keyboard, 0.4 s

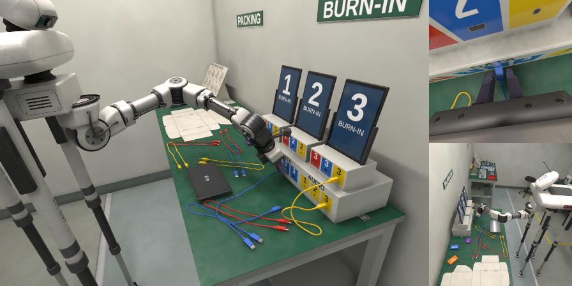R 199 497 736, 46 87 14, 29 0 -96, 24. Base. Camera 546, -4 45 89, 100 10 0

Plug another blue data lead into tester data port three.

> a18 r23 s13 e1
